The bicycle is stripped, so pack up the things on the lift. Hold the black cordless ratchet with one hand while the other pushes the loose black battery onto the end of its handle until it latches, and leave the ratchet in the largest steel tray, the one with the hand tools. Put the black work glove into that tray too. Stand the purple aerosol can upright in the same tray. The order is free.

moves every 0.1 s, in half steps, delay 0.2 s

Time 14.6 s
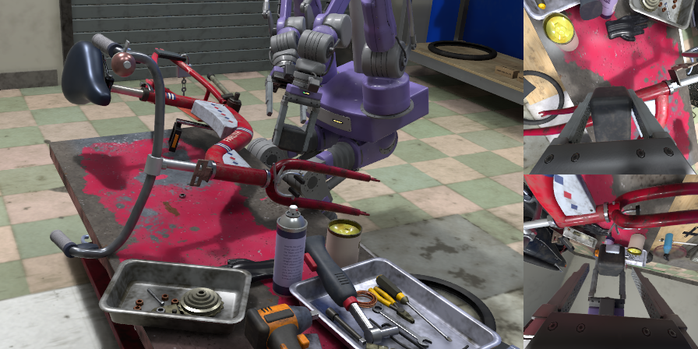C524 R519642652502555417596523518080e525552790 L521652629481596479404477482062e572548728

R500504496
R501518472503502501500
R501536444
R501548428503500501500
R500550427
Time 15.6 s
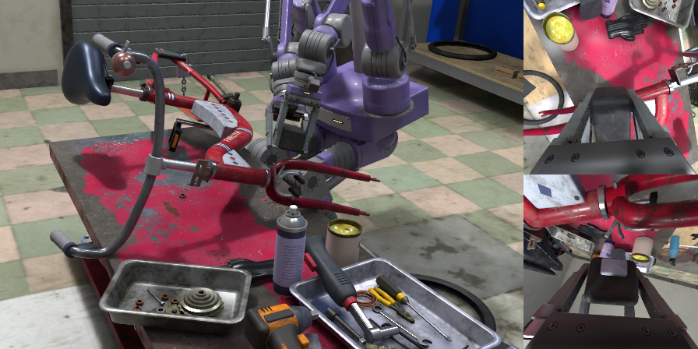C524 R520657631501557418596523518080e525567770 L521652629481596479404477482062e572548728

hold
hold
R500498500500500500460
R500500500500500500460
R500500500500500500460
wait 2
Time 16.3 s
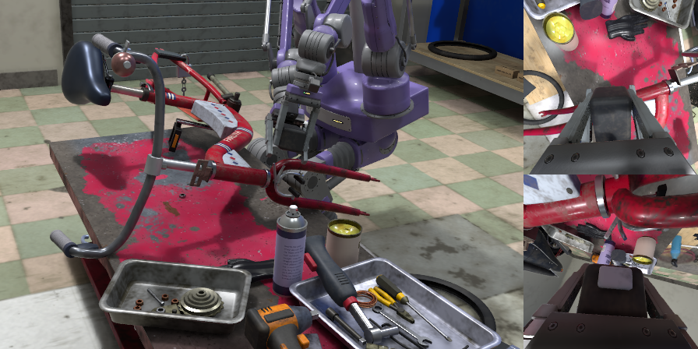C524 R520659627501557418596523518080e525571766 L521652629481596479404477482062e572548728

R500500500500500500460
R500500500500500500460
R500500500500500500490
R500500500500500500490
R501500502500500500490
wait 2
R500500500
hold
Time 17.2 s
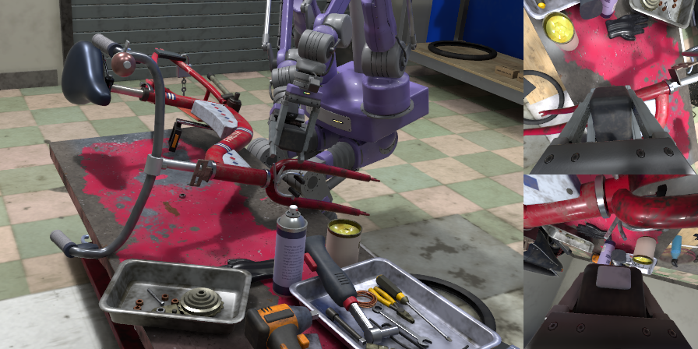C524 R520659627501557418596523517062e525571766 L521652629481596479404477482062e572548728

hold
L500500500500500500518
hold
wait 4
L504486503
L507460508
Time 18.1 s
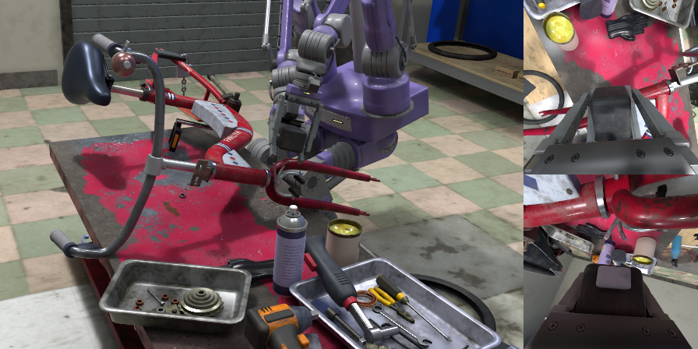C524 R520659627501557418596523517062e525571766 L521652629481596479404477482080e572548728

L515438510498498501500
L523424504
L527448478497494502500
L528500443493486504500
L531538419491482505500
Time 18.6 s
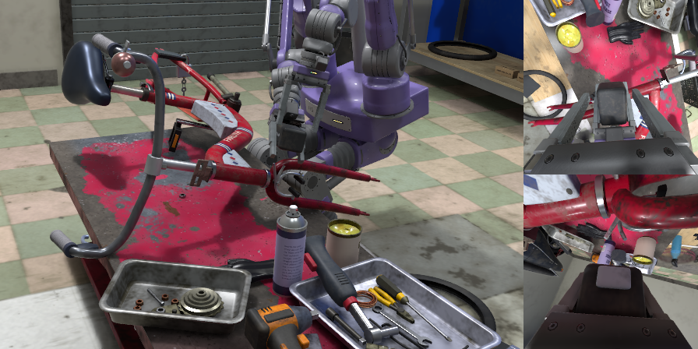C524 R520659627501557418596523517062e525571766 L524640630481596478405477482080e575545734

L529548413490484506500
R500488496499500494500 L529548413490484506500
R500468484495500482500 L529548413489484504500
R498450476489500472500 L528548414490484503500
R498438471486500467500 L529548416491482505500
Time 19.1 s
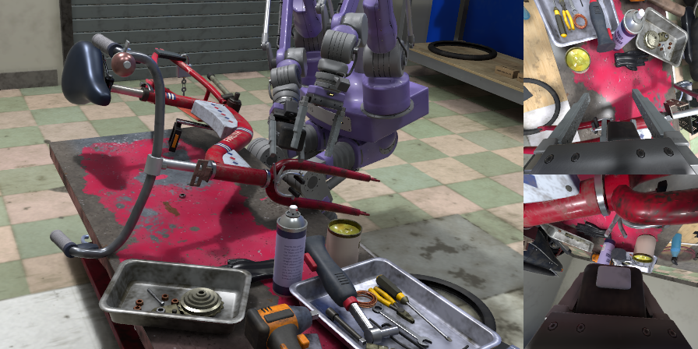C524 R520657626503556417597520517062e525571766 L533648608480592467410470469080e573550722

R499436469486500467500 L530548415490482506500
R499436469488502466500 L530548415489482504500
R497436470487502464500 L528548414490484503500
R497436470487500464500 L528550414491484505500
R497436470485500465500 L523554418491486505500
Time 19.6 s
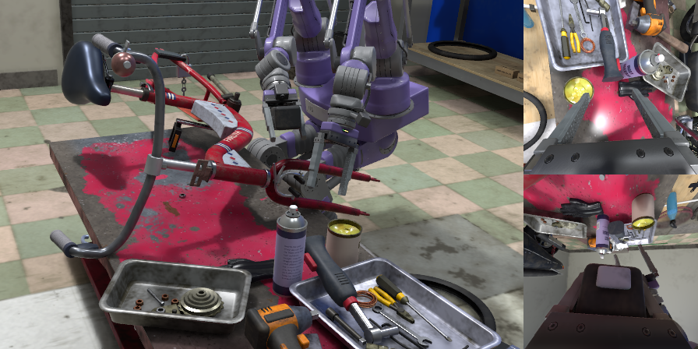C524 R519641618518543412598491515062e523571766 L541662585483588455417463458080e571561705

R497436470485500465500 L516562425493488504500
R497436470487500464500 L508562436495492503500
R496436468487500464500 L500558450
R496438472487502468500 L497540470497498499500
R496448477489502472500 L498518488
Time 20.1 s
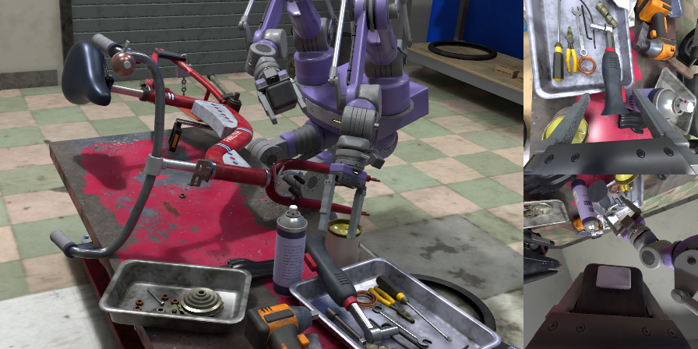C524 R518624609529524408590461518062e521575764 L546678564485585449423457452080e571579689

R497464486492500482500 L499502498
R499484494495500491500
hold
hold
hold
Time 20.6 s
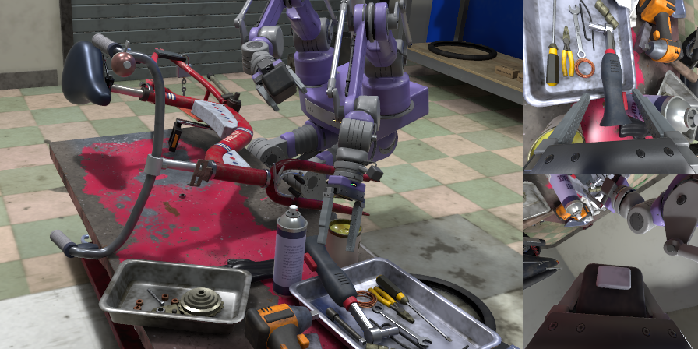C524 R518614605532512406582446521062e520579762 L545682562486584448423457452080e571585686

L495518482499500503494
L491538466
L490548462499500503500
L489548467
L492544473
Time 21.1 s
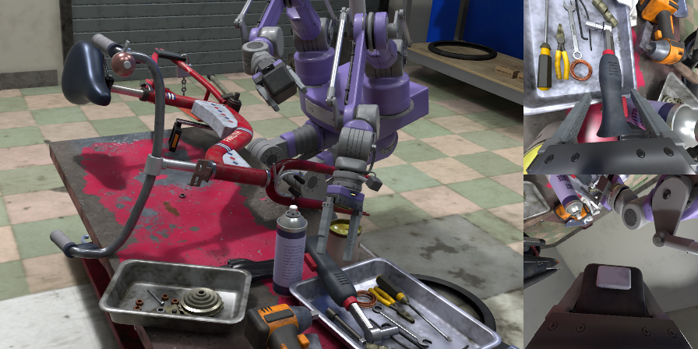C524 R518614605532512406582446521062e520579762 L544686558485584448424456452074e571590683

L492538477
L495522487
hold
hold
L501498502500500500460
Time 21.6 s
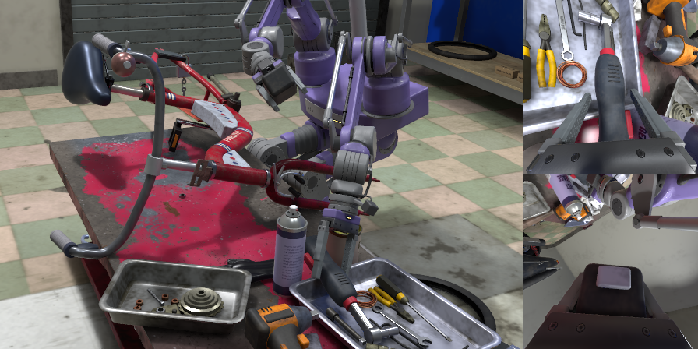C524 R518614605532512406582446521062e520579762 L542696551484584448424456452074e571604678

L500500500500500500460
L500500500500500500460
L500500500500500500460
L500498500500500500460
L500498500500500500490
